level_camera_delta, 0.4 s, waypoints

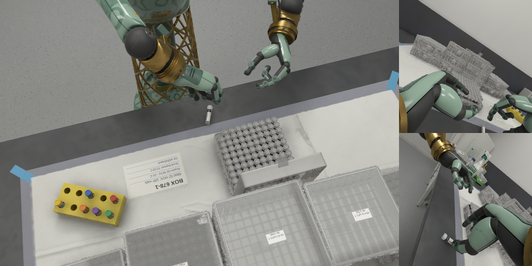R 1 644 400, 12 99 -1, 95 -12 -28, 20, tips 12 17 104, 13 62 105, 6 37 63. L 105 611 431, -81 21 -55, -56 0 83, 16, tips 13 -20 104, 13 -59 105, 5 -37 62. Camera 705, -2 90 44, 100 2 0

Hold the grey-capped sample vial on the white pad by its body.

R509512510473486518501t500501500i500500500m500500500 L500500500500500500499t500500500i500500500m500500500
